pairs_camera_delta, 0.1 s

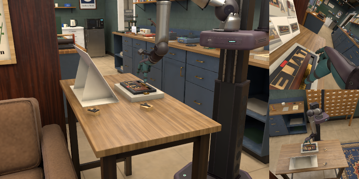R 40 -73 1514, -21 91 35, -37 -41 83, 70, tips 15 -11 123, 15 105 124, 7 44 74, -10 40 66, -21 39 60. Base. Camera 450, -1 -96 -29

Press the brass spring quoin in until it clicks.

position x=+12 y=+24 z=-24 rotation rx=-8.1 ry=+0.1 rz=-0.9 grip=+1 thumb thumb_x=+0 thumb_y=+0 thumb_z=+0 index index_x=+0 index_y=+0 index_z=+0 middle middle_x=+0 middle_y=+0 middle_z=+0 ring ring_x=+0 ring_y=+0 ring_z=+0 little little_x=+0 little_y=-1 little_z=+0 | base forward=+0 left=+0 turn_left=+0.0
